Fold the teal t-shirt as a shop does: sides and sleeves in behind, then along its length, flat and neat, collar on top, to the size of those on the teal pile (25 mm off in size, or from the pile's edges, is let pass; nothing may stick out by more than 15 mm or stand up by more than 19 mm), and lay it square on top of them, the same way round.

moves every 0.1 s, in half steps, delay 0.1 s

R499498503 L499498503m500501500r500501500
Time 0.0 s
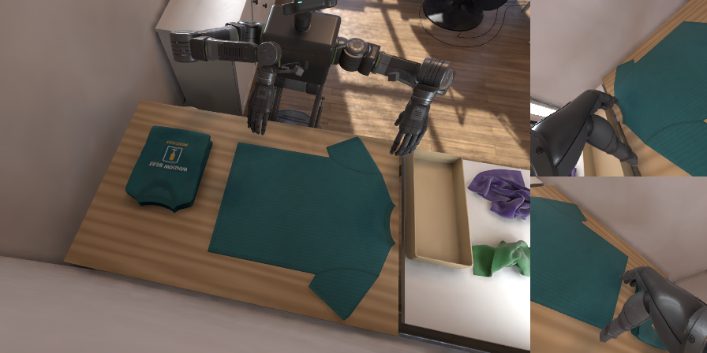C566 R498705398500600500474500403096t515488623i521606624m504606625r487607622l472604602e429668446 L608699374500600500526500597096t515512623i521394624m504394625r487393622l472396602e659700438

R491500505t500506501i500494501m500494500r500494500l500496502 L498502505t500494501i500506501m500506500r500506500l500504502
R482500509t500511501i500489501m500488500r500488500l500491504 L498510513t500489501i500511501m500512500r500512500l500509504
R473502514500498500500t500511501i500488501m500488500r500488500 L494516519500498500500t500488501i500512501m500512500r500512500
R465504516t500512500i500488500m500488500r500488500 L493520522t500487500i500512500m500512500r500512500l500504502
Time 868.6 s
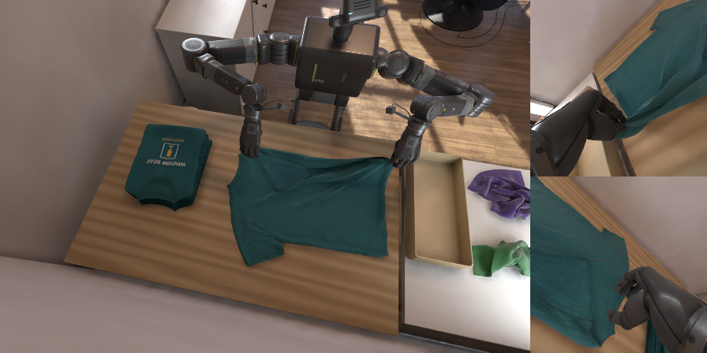C566 R489735383500600500488500401036t515521624i521572625m504573625r488573622l472575609e431690460 L618731369501600503528497596000t514458624i521445627m504446626r487453621l472451609e694708420

L496498480 B488500500
L495498478 B487500500
L493498474 B486500500
L495498473500500500500 B485500500
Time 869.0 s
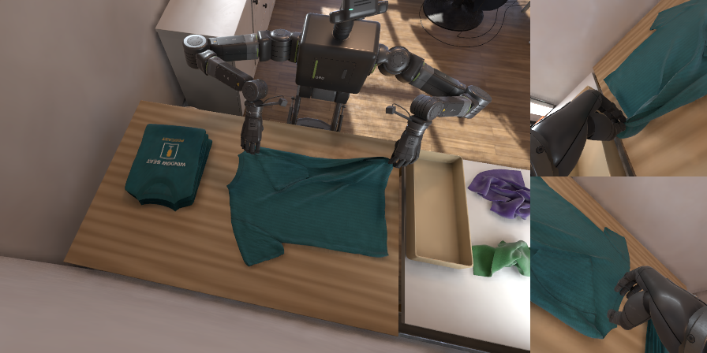C566 R490735388500600500488500401036t515521624i521572625m504573625r488573622l472575609e432690465 L618731369501600503528497596000t514458624i521445627m504446626r487453621l472451609e692711421

L494498472 B484500500
L494496472 B484500500
L493498470 B484500500
L493498470 B484500501
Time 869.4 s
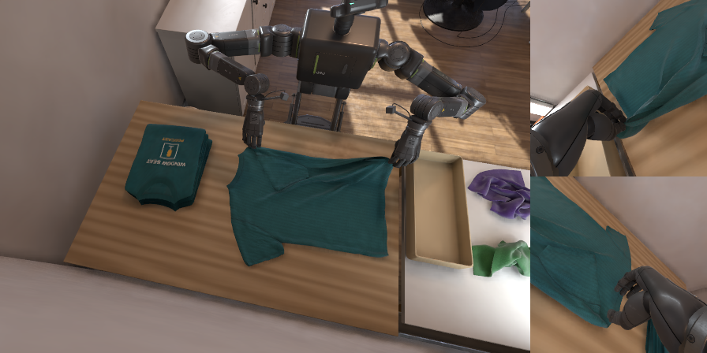C566 R491735395500600500488500401036t515521624i521572625m504573625r488573622l472575609e433690471 L618731370501600503528497596000t514458624i521445627m504446626r487453621l472451609e690714423

L494498472 B485500501
L495498473 B486500500
L495498478 B487500499
L497498477 B488500500
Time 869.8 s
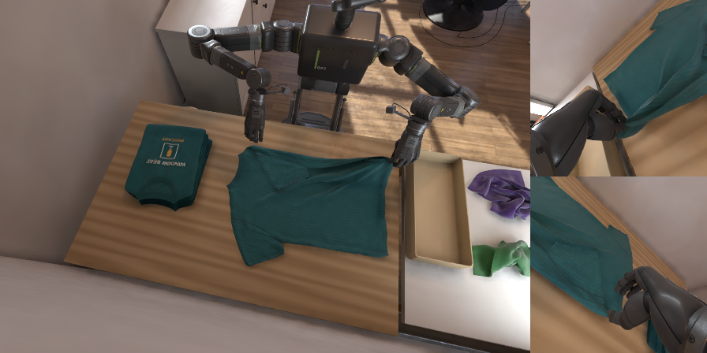C566 R492735401500600500488500401036t515521624i521572625m504573625r488573622l472575609e434690477 L618731370501600503528497596000t514458624i521445627m504446626r487453621l472451609e688716425

L497498481 B490500500
L496498484 B492500500
L498498488 B493500500
L498498492 B495500500
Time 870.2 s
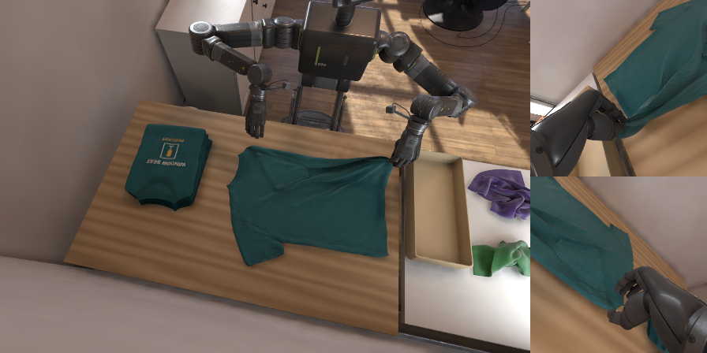C566 R493735406500600500488500401036t515521624i521572625m504573625r488573622l472575609e435690482 L618731370501600503528497596000t514458624i521445627m504446626r487453621l472451609e686717426

hold
L500498500
hold
hold
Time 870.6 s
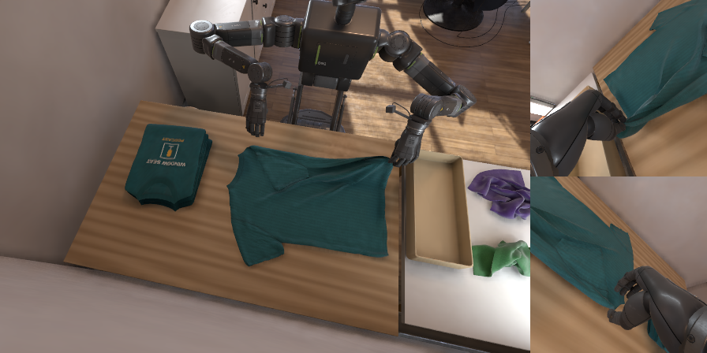C566 R493735407500600500488500401036t515521624i521572625m504573625r488573622l472575609e435690483 L618731370501600503528497596000t514458624i521445627m504446626r487453621l472451609e686717427

L501498502
hold
hold
R497506499t500501500i500501500r500499500l500499500
R495514496498500501500t500506499i500499500m500498499
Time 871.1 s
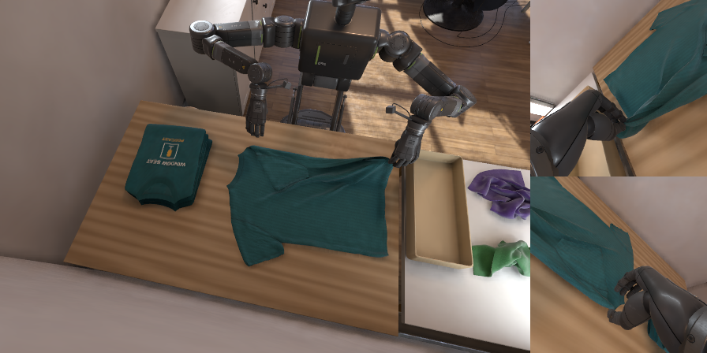C566 R493735407500600500488500401036t515521624i521572625m504573625r488573622l472575609e435690483 L618731370501600503528497596000t514458624i521445627m504446626r487453621l472451609e686717427

R494520492t500501500m500499500
R493522490497500499500t500502500i500499500
R493526490497500499500t500498500
R493528490496500500500t500498500
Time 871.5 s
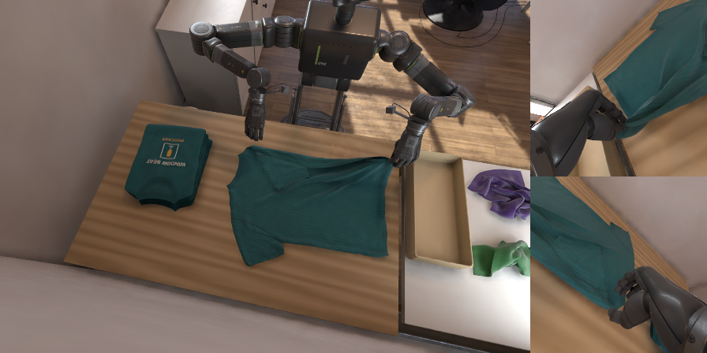C566 R492741404500600498488498401033t515524624i521572625m504572625r488572622l472574609e435692483 L618731370501600503528497596000t514458624i521445627m504446626r487453621l472451609e686717427

R493530490
R494534492496502502500
R494534494
R496534493496500500500
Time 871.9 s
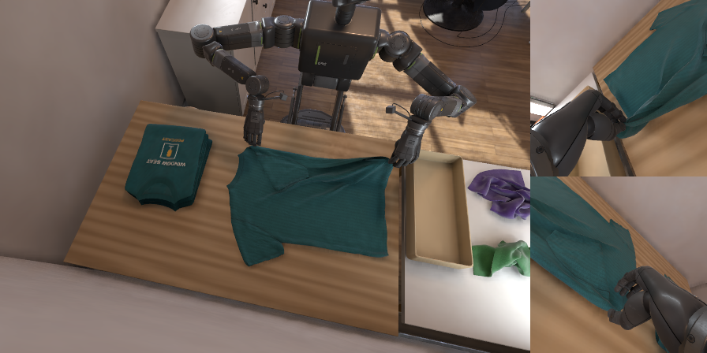C566 R490748402499600496487496401034t515522624i521572625m504572625r488572622l472574609e435694483 L618731370501600503528497596000t514458624i521445627m504446626r487453621l472451609e686717427

R497536495
R496536497496500500500
R499534498
R500530500
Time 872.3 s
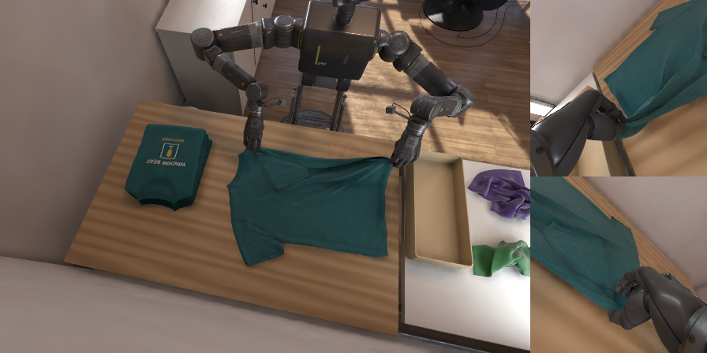C566 R489756401499600493487493401034t515522624i521572625m504572625r488572622l472574609e435697483 L618731370501600503528497596000t514458624i521445627m504446626r487453621l472451609e686717427

R501528502
R498526501e502502495
R498522501
R501516502
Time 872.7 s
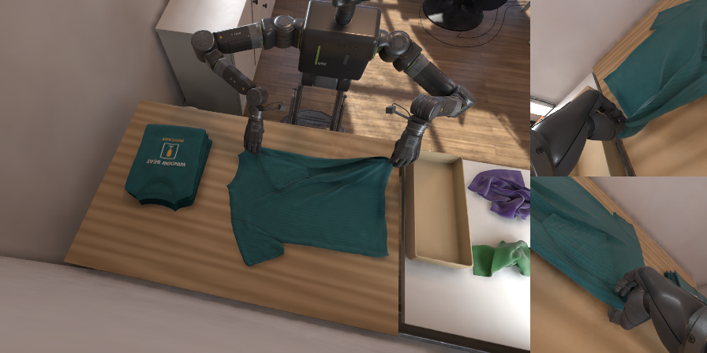C566 R489762401499600493487493401034t515522624i521572625m504572625r488572622l472574609e435699482 L618731370501600503528497596000t514458624i521445627m504446626r487453621l472451609e686717427

R501510502
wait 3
Ri500500501
Rt500502500i500499500m500497500r500497500l500497500
Rt500504500i500496500m500495500r500495500l500495500
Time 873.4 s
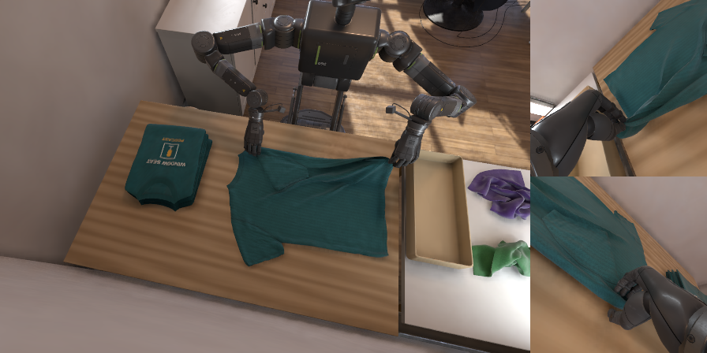C566 R489764401499600493487493401034t515522624i521572625m504571625r488572622l472574609e436700481 L618731370501600503528497596000t514458624i521445627m504446626r487453621l472451609e686717427

Ri500495500m500495500r500495500l500495500
Rt500504500m500495500r500495500l500495500
Rt500503500i500495500m500495500r500495500l500495500
Rt500503500i500495500m500495500r500495500l500495500
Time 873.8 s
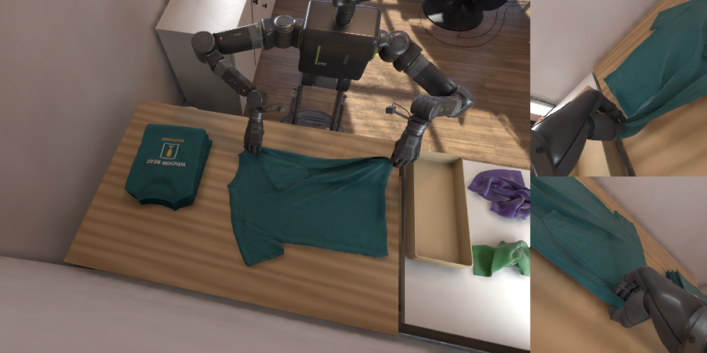C566 R489764401499600493487493401023t515527624i521566626m504565625r488564622l472567609e436700481 L618731370501600503528497596000t514458624i521445627m504446626r487453621l472451609e686717427

Rt500503500i500494500m500495500r500495500l501495500
Rt500504500i500494500m500495500r500495500l501495500
Ri500494500m500495500r500495500l500495500
Rt500504501i500494500m500494500r500495500l500495500
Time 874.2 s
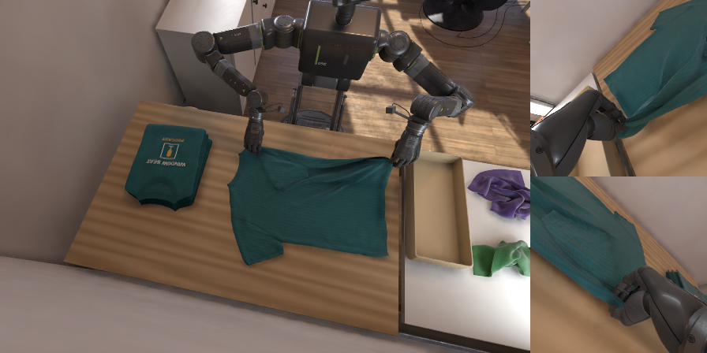C566 R489764401499600493487493401015t515530624i521561626m504560626r488559622l473561609e436700481 L618731370501600503528497596000t514458624i521445627m504446626r487453621l472451609e686717427

Rt500504500i500493499m500494499r500495500l500495500
Rt500505500i500493499m500494499r500495500l500495500
Rt500506500i500493500m500494500r500495500l500495500
Rt499506500i500494500r500495500l500495500
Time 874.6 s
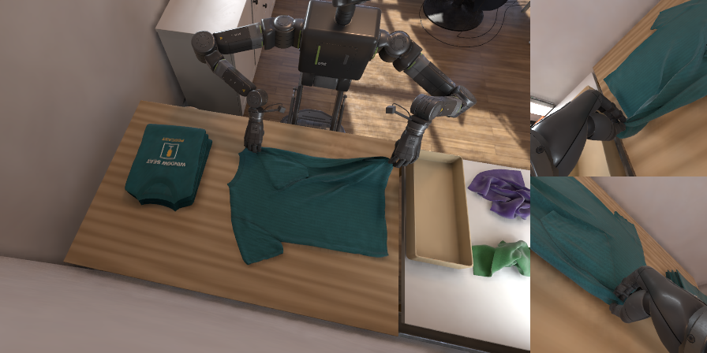C566 R489764401499600493487493401004t516534625i521555626m504553625r488553622l472555609e436700481 L618731370501600503528497596000t514458624i521445627m504446626r487453621l472451609e686717427

Rt499507500i500493499m500495500r500495500l500495500
Rm500494499
Rt501519494i499489496m500494497
Rt503533485i498482492m501490494
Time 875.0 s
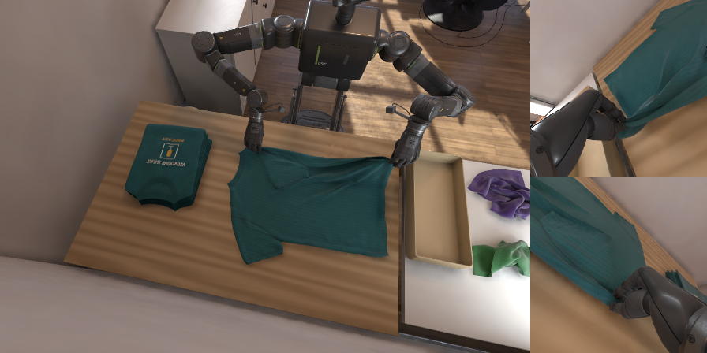C566 R489764400499600493487493401002t515535626i521552626m504551627r488547622l472549609e436700481 L618731370501600503528497596000t514458624i521445627m504446626r487453621l472451609e686717427

Rt505543477i497476488m501487492
R500502500t505542478
hold
hold
R500502500
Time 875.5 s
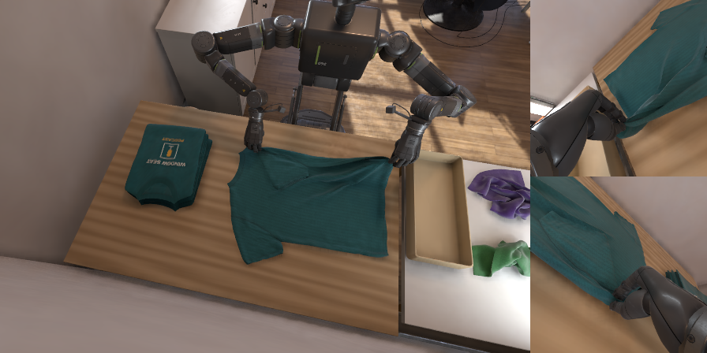C566 R489764400499600493487493401001t516536626i522552626m507552626r487548622l472549609e436700481 L618731370501600503528497596000t514458624i521445627m504446626r487453621l472451609e686717427

R499502498m498486493
hold
hold
R502502499
R501502497
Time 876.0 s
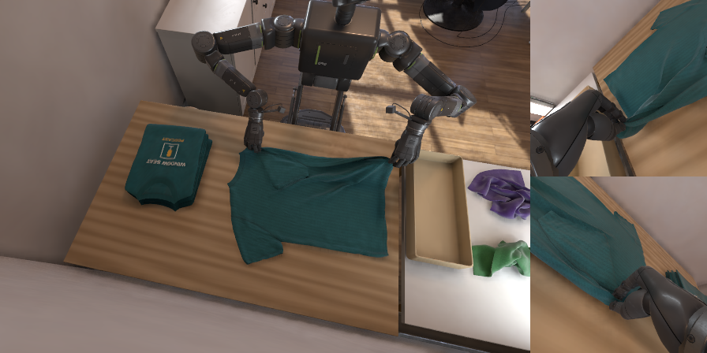C566 R489764400499600493487493401001t516536626i522552626m509552627r488547622l472549609e436700481 L618731370501600503528497596000t514458624i521445627m504446626r487453621l472451609e686717427

hold
hold
hold
R499500498
hold
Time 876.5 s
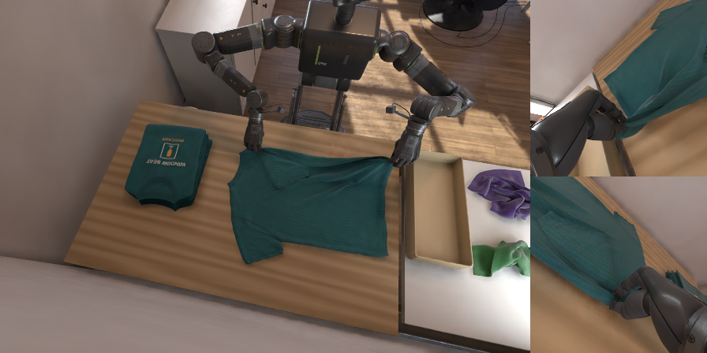C566 R489764400499600493487493401001t516536626i522552626m509552627r488547622l472549609e436700481 L618731370501600503528497596000t514458624i521445627m504446626r487453621l472451609e686717427

hold
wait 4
R500498500 L501502506
R498494501 L502504512
R494492501498500501500 L504506516
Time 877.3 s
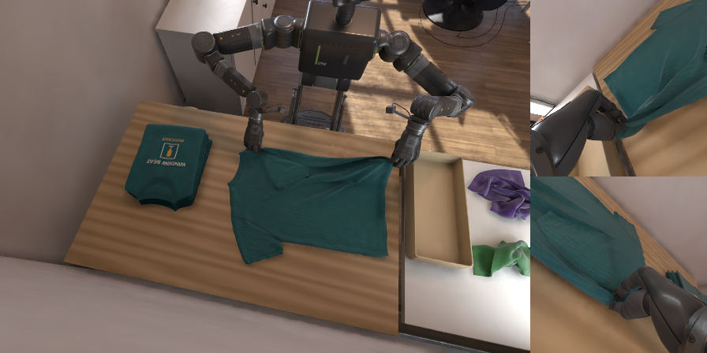C566 R489764399499600493487493401001t516536626i522552626m509552627r488547622l472549609e436700480 L618732370501600503528497596000t514458624i521445627m504446626r487453621l472451609e686717427

R492490502 L503508519
R492488502 L504510520
R493486504497500499500 L505512522
R491488505 L505514522
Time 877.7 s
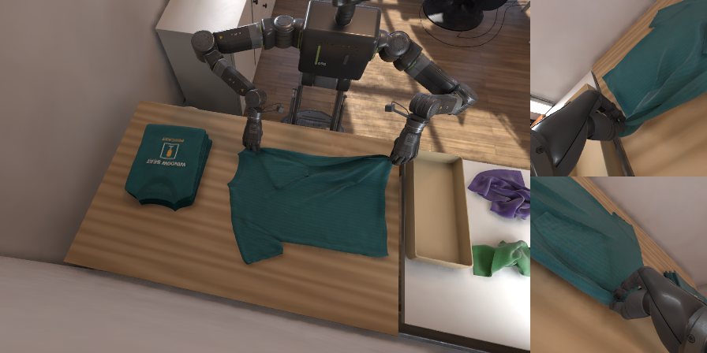C566 R487762399499600492487492401001t516536626i522552626m509552627r488547622l472549609e435699483 L619734374501600503528497596000t514458624i521445627m504446626r487453621l472451609e689717431

R490490503498500501500 L505514522
R488490504498500501500 L507516521
R488492504 L508518523502500499500
R488494504498500501500 L505518522
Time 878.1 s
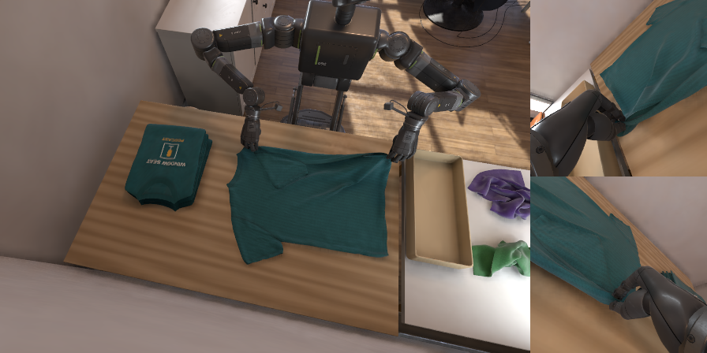C566 R486760400499600491487491401001t516536626i522552626m509552627r488547622l472549609e435699485 L620737378501600503528497596000t514458624i521445627m504446626r487453621l472451609e692717435

R488496504 L505520522502502499500
R487496505497500499500 L504520520503502501500
R488498507496500500500 L504518520
R489500506 L503518519502502499500
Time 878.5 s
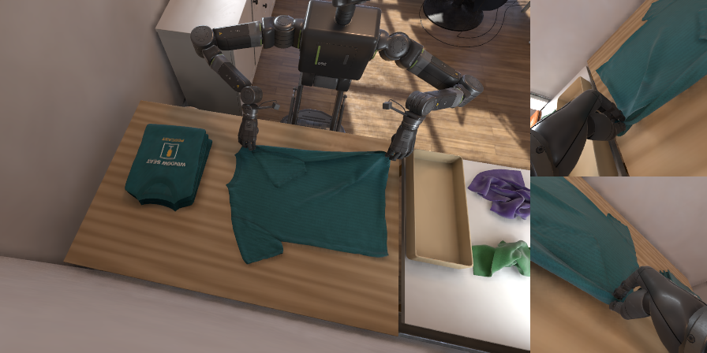C566 R483759400499599490487490401001t516536626i522552626m509552627r488547622l472549609e434699488 L621742383501600504528495596000t514458624i521445627m504446626r487453621l472451609e695716439

R489502506498500501500 L503518519
R489502506498500501500 L503518514502500499500
R492502506497500499500 L502516512502500499500
R491502505 L502514512
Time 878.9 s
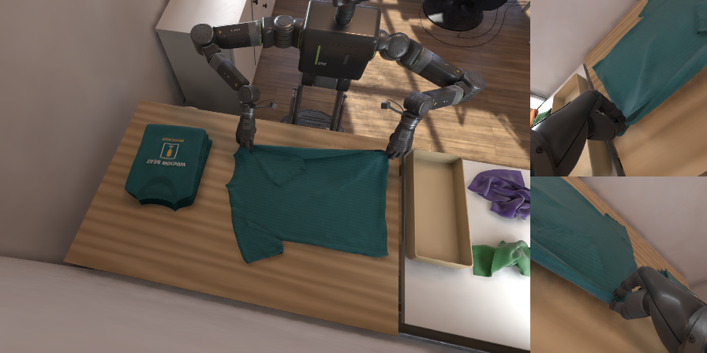C566 R481760401498599488487487402001t516536626i522552626m509552627r488547622l472549609e434699491 L622746386502600505529494596000t514458624i521445627m504446626r487453621l472451609e697714443

R493502504498500501500 L503510510
hold
L501500502
R498498501
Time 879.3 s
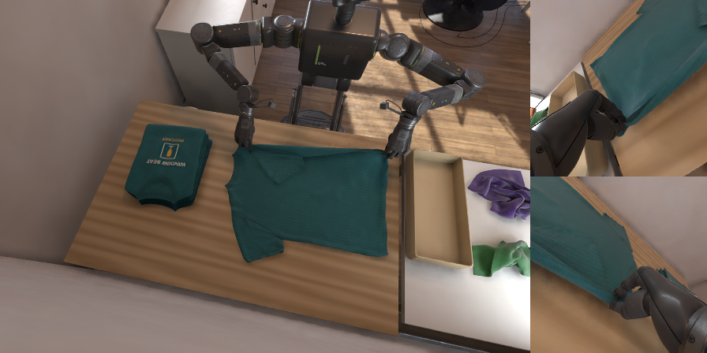C566 R479760402498599486487486402001t516536626i522552626m509552627r488547622l472549609e434699493 L622749388502600506529494595000t514458624i521445627m504446626r487453621l472451609e698714444

hold
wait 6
L502504504
R500500500 L501512506502502499500
R501502502502500499500 L502518508
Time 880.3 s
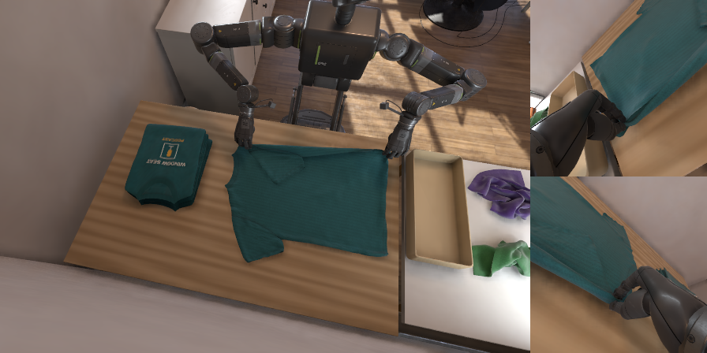C566 R479760402498599486487486402001t516536626i522552626m509552627r488547622l472549609e434699493 L622749388502600506529494595000t514458624i521445627m504446626r487453621l472451609e698714445

R499502503 L503520510
R498502501503500501500 L502524512
R498502501503500501500 L502524512502502499500
R498502501 L503524510
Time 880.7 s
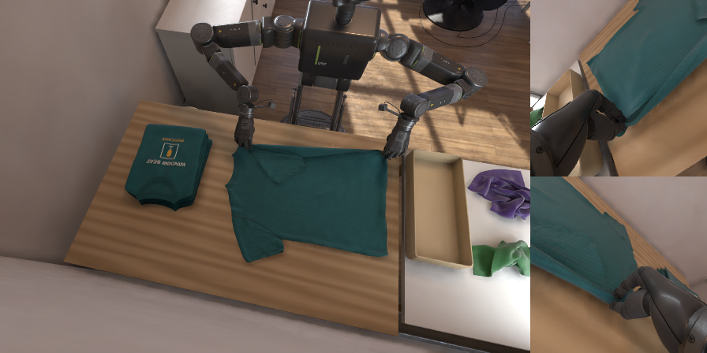C566 R479761402498599488487488402001t516536626i522552626m509552627r488547622l472549609e434699493 L623754390502600507530493595000t514458624i521445627m504446626r487453621l472451609e699713447

R498502501502500499500 L502522508
R498502501 L502518508
L502514508
R501500502
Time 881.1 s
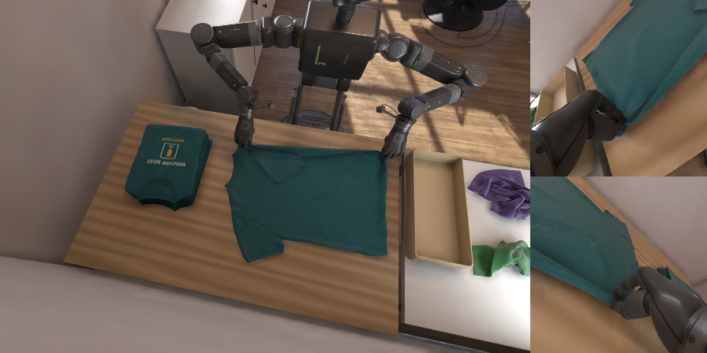C566 R479762402499599489487489401001t516536626i522552626m509552627r488547622l472549609e434700492 L623759392503600508531492595000t514457624i521445627m504446626r487453621l472451609e700713448

L501502502
hold
hold
hold
R498498501503500501500t504541479i497477489
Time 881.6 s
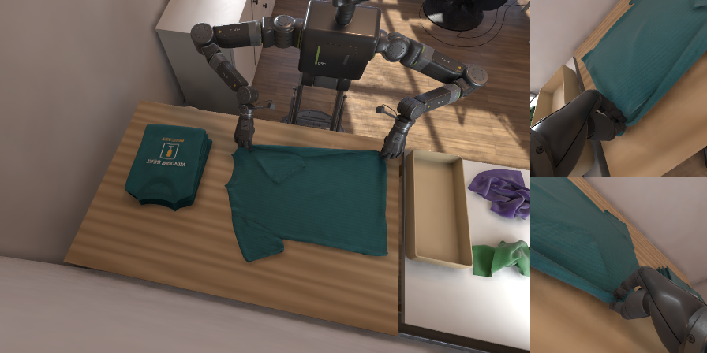C566 R479762402499599489487489401001t516536626i522552626m509552627r488547622l472549609e434700492 L623760392503600507531492595000t514457624i521445627m504446626r487453621l472451609e700713449

Rt502529487i498486494m496493495r499506500l499506501
R500498500502500499500t500505496i499505499m496506498r499516501l498515501
R500498500504500498500t499488499i499517500m497516499r499523500l500520500
Rt499484499i499519499m498517499l501516500
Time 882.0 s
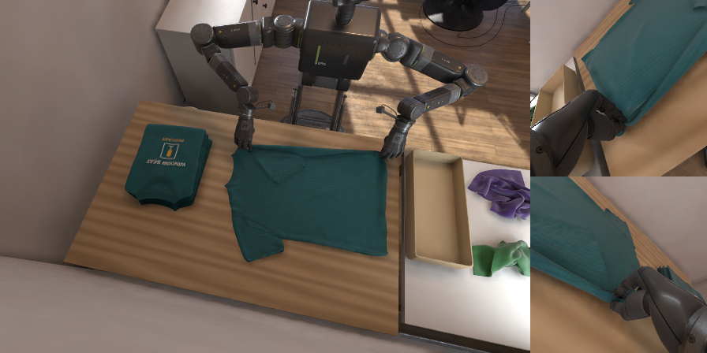C566 R479762402499600491487491401006t516536624i521557626m505558625r486562623l471562610e434699492 L623760392503600508531492595000t514458624i521445627m504446626r487453621l472451609e700713449

R501496502504500500500t499483500i500517499m499515500r501510499l501508499
R501498502504500500500t500493500i500507500m499506500l501506499
R501498502504500500500t500499500i500501500
R501498502
